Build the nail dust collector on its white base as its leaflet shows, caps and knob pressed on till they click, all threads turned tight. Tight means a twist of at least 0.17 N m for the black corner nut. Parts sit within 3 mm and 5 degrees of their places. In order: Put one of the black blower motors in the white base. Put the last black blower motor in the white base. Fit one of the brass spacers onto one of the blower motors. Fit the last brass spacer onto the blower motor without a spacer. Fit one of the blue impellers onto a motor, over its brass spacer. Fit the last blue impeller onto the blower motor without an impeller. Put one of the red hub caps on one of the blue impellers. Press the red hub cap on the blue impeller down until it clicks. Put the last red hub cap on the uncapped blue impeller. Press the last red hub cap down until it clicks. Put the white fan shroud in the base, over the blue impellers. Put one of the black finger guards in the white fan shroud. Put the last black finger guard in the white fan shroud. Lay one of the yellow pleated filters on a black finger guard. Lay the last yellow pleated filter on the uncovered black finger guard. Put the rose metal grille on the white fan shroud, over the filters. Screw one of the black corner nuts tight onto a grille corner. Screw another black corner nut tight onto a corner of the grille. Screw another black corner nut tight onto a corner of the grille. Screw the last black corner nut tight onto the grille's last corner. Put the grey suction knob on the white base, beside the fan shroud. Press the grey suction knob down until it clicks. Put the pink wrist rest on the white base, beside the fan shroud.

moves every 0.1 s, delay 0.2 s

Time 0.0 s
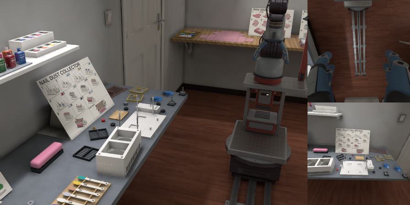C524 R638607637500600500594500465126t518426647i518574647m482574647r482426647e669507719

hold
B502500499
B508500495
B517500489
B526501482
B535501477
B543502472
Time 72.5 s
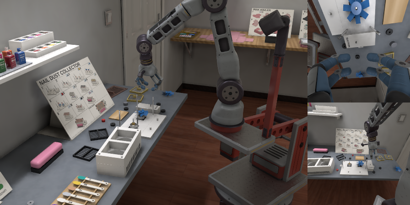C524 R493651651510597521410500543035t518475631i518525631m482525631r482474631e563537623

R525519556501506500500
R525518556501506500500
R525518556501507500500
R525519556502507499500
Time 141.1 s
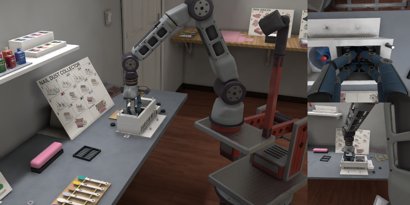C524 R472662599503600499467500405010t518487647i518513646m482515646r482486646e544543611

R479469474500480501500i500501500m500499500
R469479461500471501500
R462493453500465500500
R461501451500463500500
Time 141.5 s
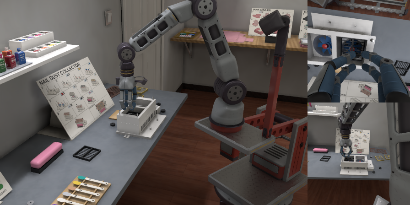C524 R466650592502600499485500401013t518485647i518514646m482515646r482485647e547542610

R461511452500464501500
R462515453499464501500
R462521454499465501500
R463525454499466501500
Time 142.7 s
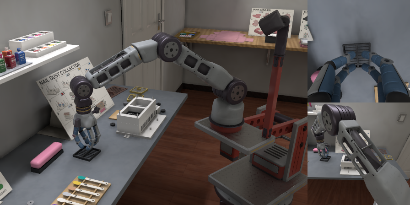C524 R427672544501600501590499456013t518485647i518515646m482515647r482485647e509580581

hold
hold
R500501500
R499503501
R499505501
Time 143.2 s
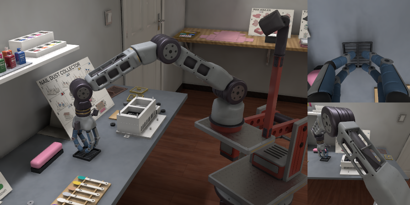C524 R427674543500600500591500458013t518485647i518515646m482515647r482485647e508581581

R499506502
R499506502
R499506501
R500506500
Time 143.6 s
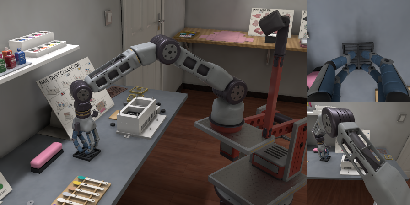C524 R426675544500600500591500458013t518485647i518515646m482515647r482485647e507582581

R500506500
R500506500
R500506500
R500505500
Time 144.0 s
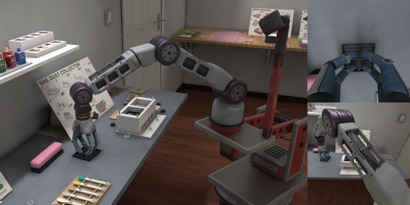C524 R426678544500600500591500458013t518485647i518515646m482515647r482485647e507583581

hold
R500500500
Rm500501500
hold
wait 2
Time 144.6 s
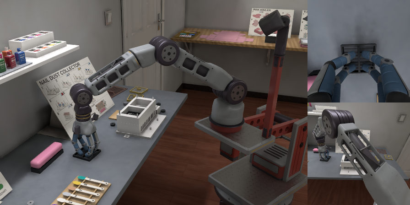C524 R426679544500600500591500458013t518485647i518515646m482515647r482485647e506583581

Rr500500499
Rt500503500i500498500m500497500r500503500
Rt500505500i500496500m500495500r500505500
Rt500505500i500496500m500495500
Rt500505500i500496500m500495500r500505500
Rt500505500i500495500m500494500r500505500
R500501500t500501500i500500501m500497500r500505500
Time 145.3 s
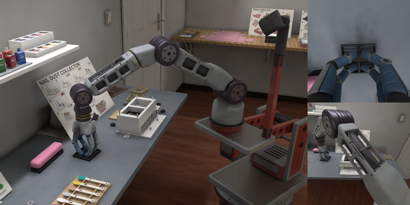C524 R426679544500600500591500458006t518490647i518512646m482512647r482489647e506583581

R500502500t500503498i500497498m500496498r500504498
Rt500504498i500495497m500494497r500505497
R501503500
hold
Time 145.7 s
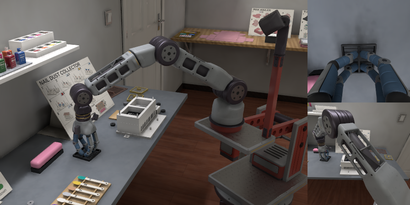C524 R426679544500600500591500458003t519492647i518510647m482510647r482491647e506583581

Rm500495498
R500502500500500500500
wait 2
R501493501
R502483502500501500500
R506467509500505500500
R512459518500510500500
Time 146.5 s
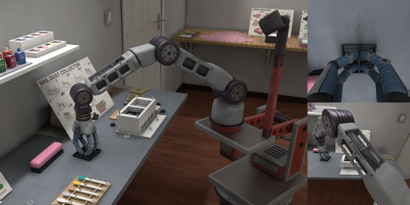C524 R426678544500600500591500458002t519492647i518510646m482509647r482491646e507583581

R521454532500516500500
R527457541500521500500
R532460547500525500500
R533464549500527499500
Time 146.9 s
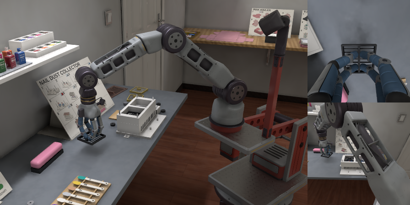C524 R432662553499600500583500444002t519492647i518510646m482509647r482491646e514571586

R535468551500527499500
R536473553500528499500
R537479555501529499500
R538485556501530499500
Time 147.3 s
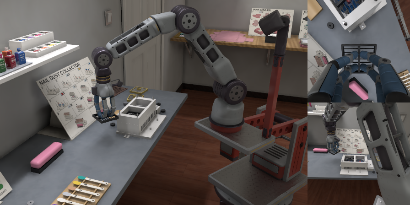C524 R446648573499600499557500418002t519492647i518510646m482509647r482491646e528554598

R538494557501530499500
R539501558500531499500
R538509557500531499500
R538512556501530499500
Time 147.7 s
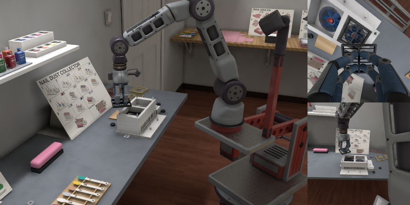C524 R461643595499600500519500402002t519492647i518510646m482509647r482491646e545543610

R535516551501527499500
R531517545501523500500
R522517531501517500500
R513515519501510500500
